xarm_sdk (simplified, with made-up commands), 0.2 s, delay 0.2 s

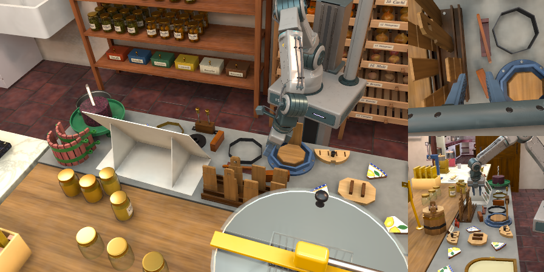R 576 118 180, 10 -31 -94, -95 -32 0, 32. Base. Camera 1406 584 1127, -54 -50 -68, -62 78 -8
arm.set_servo_cartesian([575.8, 118.4, 179.6, 179.8, -19.1, -71.5])
arm.set_gripper_position(248)
base.move(0.0, 0.0, 0.0)

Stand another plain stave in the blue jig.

arm.set_servo_cartesian([631.6, 117.2, 170.9, 180.3, -19.2, -71.6])
base.move(-0.1, 0.0, 0.0)
